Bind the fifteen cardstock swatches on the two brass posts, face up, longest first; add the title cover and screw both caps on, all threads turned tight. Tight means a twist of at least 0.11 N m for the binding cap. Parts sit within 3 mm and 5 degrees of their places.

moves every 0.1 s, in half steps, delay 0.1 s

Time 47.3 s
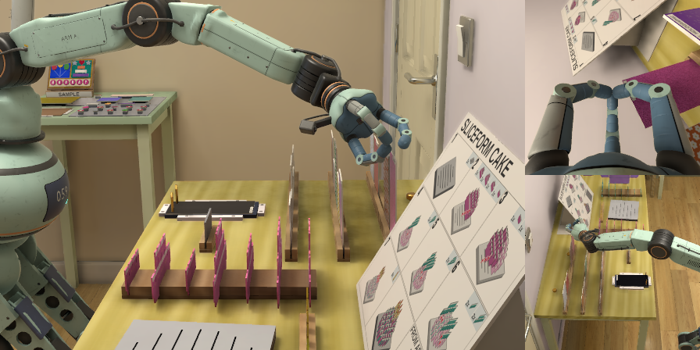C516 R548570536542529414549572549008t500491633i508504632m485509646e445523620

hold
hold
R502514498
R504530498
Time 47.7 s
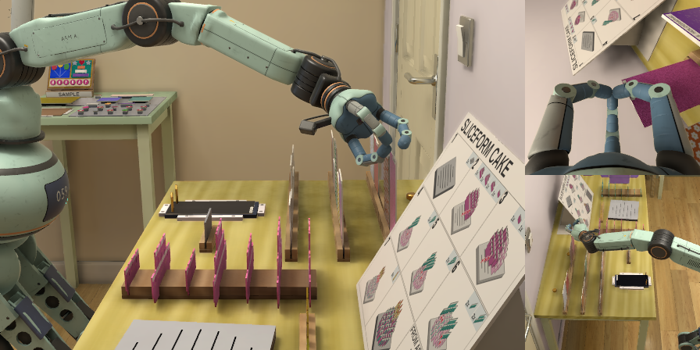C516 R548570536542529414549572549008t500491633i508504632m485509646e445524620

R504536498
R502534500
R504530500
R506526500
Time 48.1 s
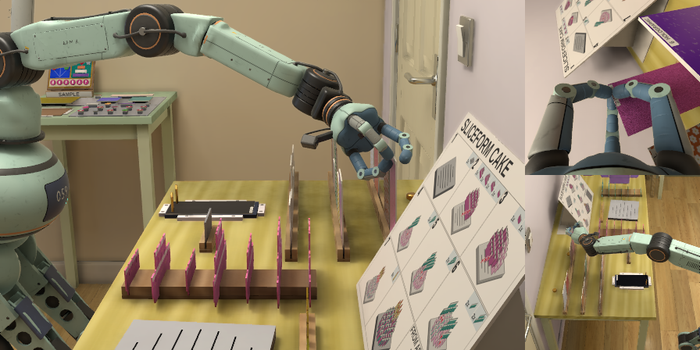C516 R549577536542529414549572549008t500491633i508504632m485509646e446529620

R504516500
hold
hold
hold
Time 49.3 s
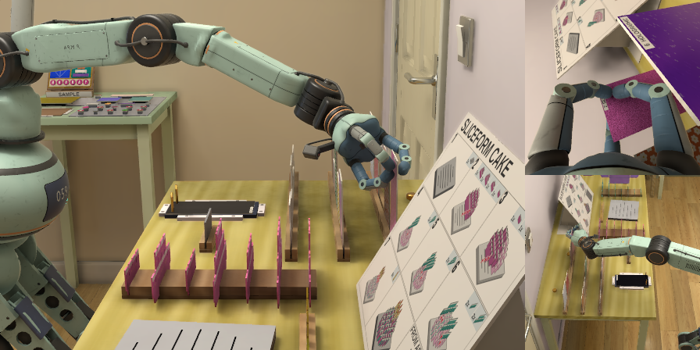C516 R550580536542529414549572549003t500491633i508504632m491505644e446533620

Rm508496495
hold
hold
hold
R500480500
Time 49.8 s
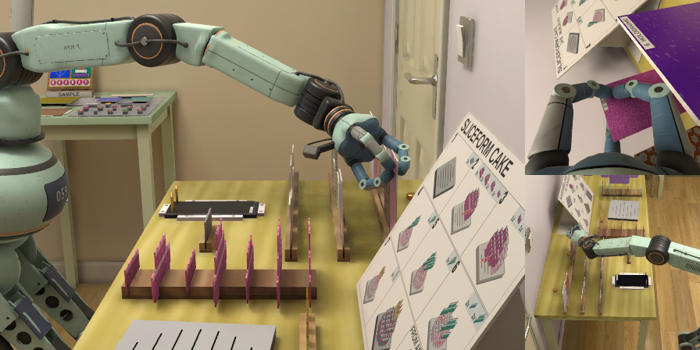C516 R550580536542529414549572549003t500491633i508504632m492504644e446533620

R500458500
R498438500
R494430498
R488416496500500502500
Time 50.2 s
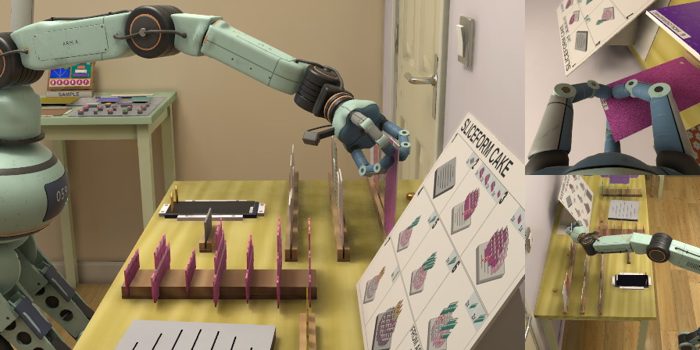C516 R550572536542529414549573549003t500491633i509504633m493504643e446528620

R480406493498502504500
R466402491498502508500
R452408494498502510500
R434428502499502516500
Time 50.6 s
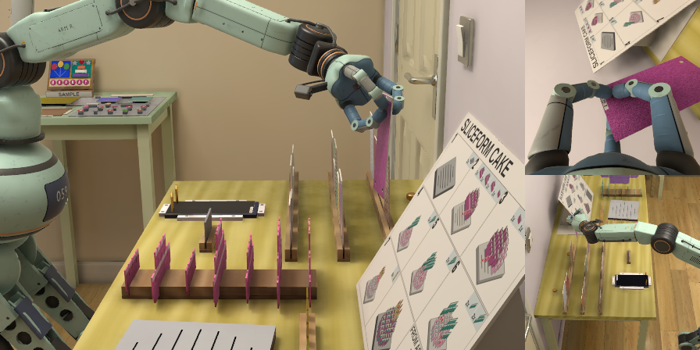C516 R545553534541530414547575548003t500491633i509504633m493504643e441512621

R418448511497504524500
R411478527499504530500
R413508545501504532500
R420530557501504534500
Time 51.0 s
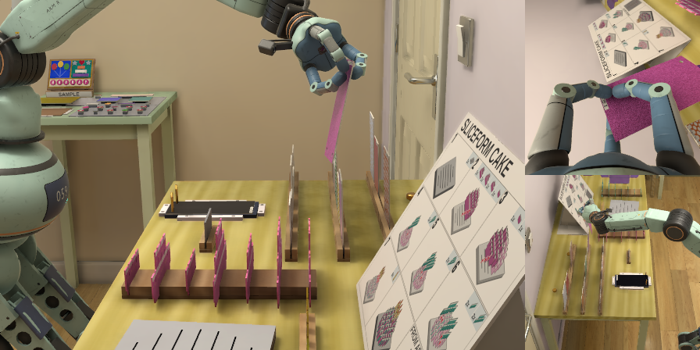C516 R528541536534534412535582545003t500491633i509504633m493504643e431491625

R430544564501504534500
R442554568501504534500
R448560570503504534500
R456564571505504534500
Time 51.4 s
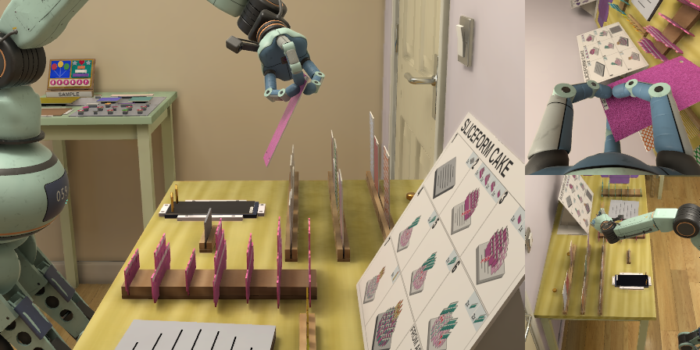C516 R512549550523541412514588545003t500491633i509504633m493504643e426482632

R460566573505504534500
R464570575503504534500
R468572575503504534500
R470576573505504536500
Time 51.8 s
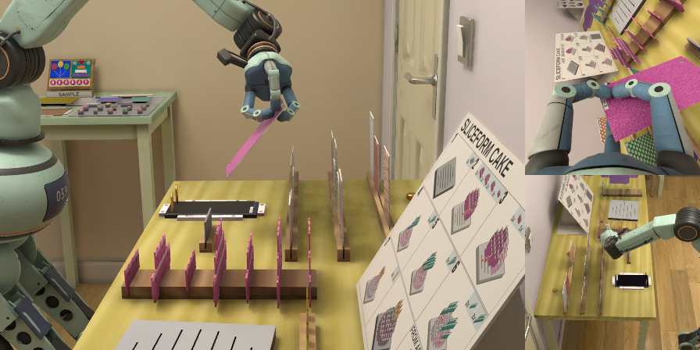C516 R502563565511547412494588546003t500491633i509504633m493504643e427482638

R474574569505502536500
R478574565505502536500
R484570559503504536500
R488566548503504536500
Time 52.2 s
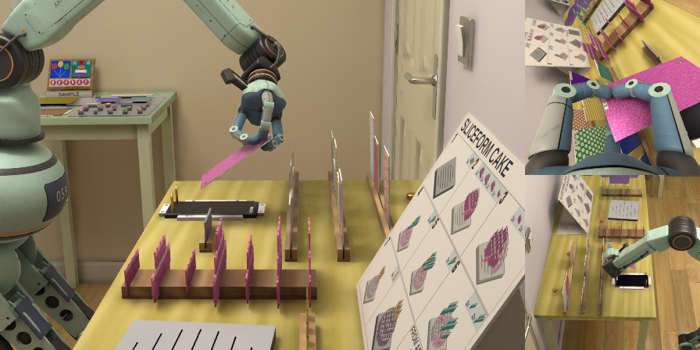C516 R496579580496550414471582549003t500491633i509503633m493504643e434489644

R489564540503502536500
R491560528503502536500
R495552518503502534500
R498532508503502522500
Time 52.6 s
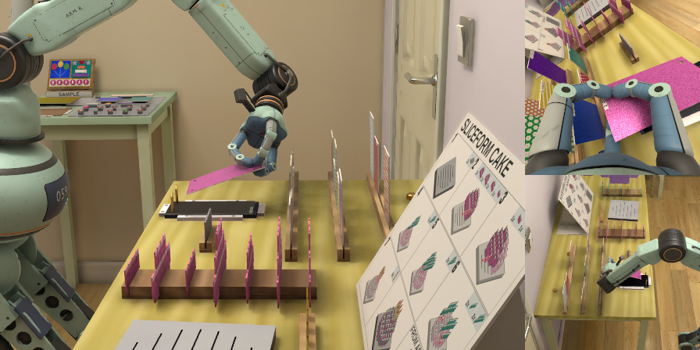C516 R493593590481548415451571551003t500491633i509503633m493504643e442501647

hold
hold
hold
hold
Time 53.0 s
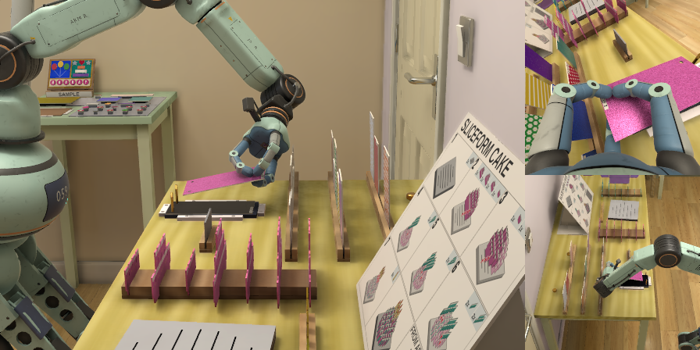C516 R492597591475547415445565552003t500491633i509504633m493504643e445507647

hold
R500500498
hold
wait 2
R484496501496502500500
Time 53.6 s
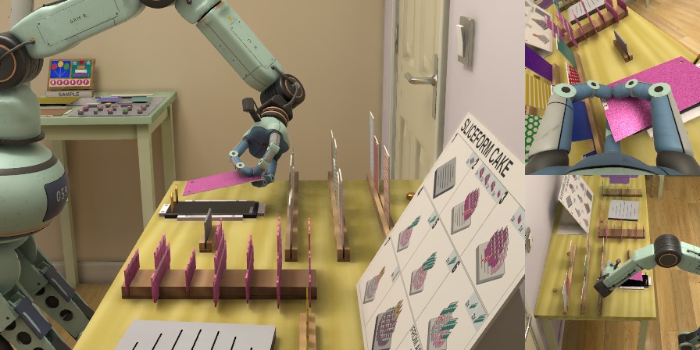C516 R492597590475547415445565552003t500491633i509504633m493504643e445506647

R466494501490504502500
R460496501490506502500
R464498501492506502500
R480500501
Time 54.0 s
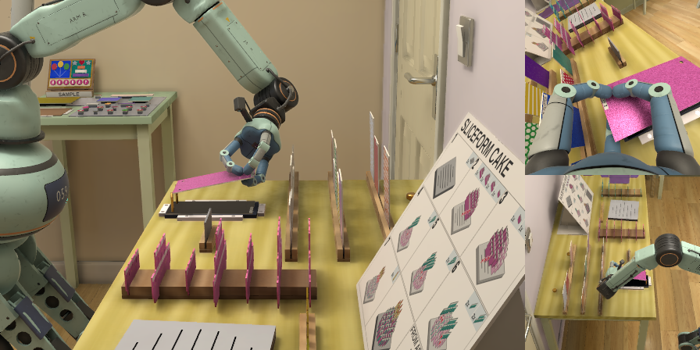C516 R486596590473542414446567550003t500491633i509504633m493504643e444505648

R494500500498500500500
hold
hold
hold
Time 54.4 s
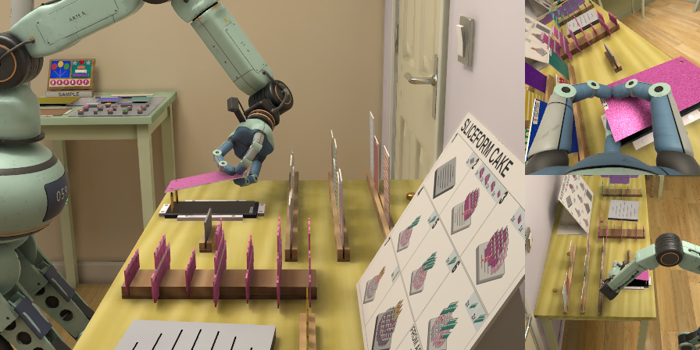C516 R484596590472540413446568549003t500491633i509504633m493504643e444504648

hold
R498502500
R498502502
hold
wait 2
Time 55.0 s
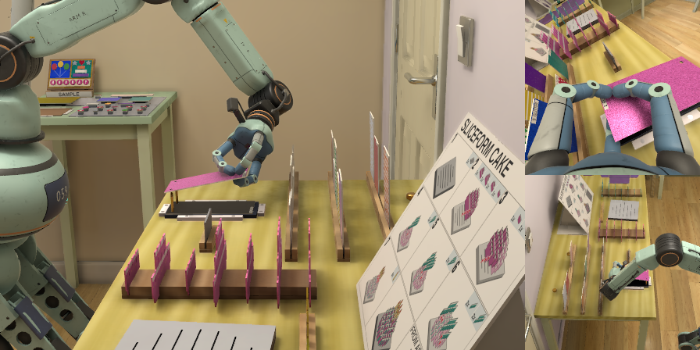C516 R484596591472540413446568549003t500491633i509504633m493504643e444504648

R500504500
R500510500
R500518500
R500522500
R502528500
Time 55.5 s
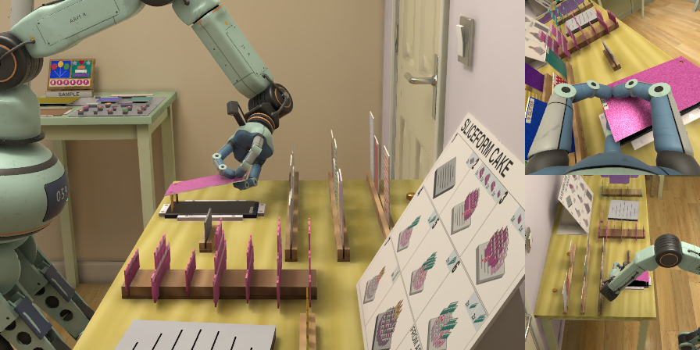C516 R483598591472540413446568549003t500491633i509504633m493504643e445506648

R502532500
R500520500
hold
R500500500
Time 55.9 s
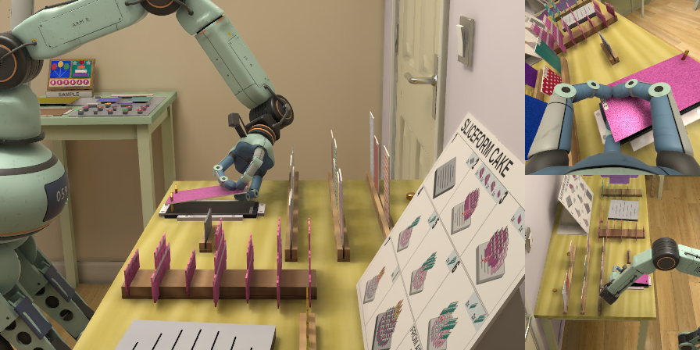C516 R484604591472540413446568549003t500490633i509503632m493504643e447510648

hold
Rm496502500
hold
Rm496502500
Rm496502499
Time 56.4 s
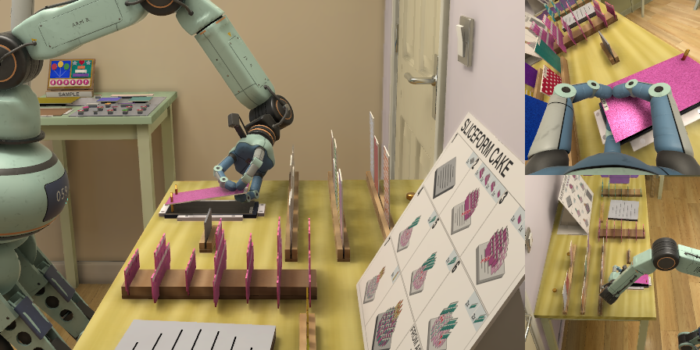C516 R484604591472540413446568549004t500491633i509504632m490506643e447510648

Rm495503501
Rm496502502
Rm499501502
hold
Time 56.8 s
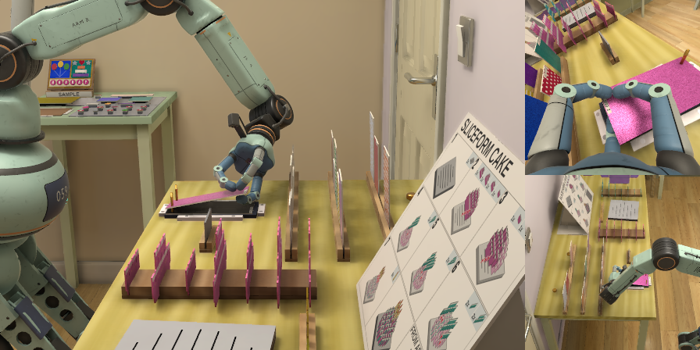C516 R484604591472540413446568549008t500491633i508504633m485508644e447510648

Rm501500502
Rm500500502
hold
hold
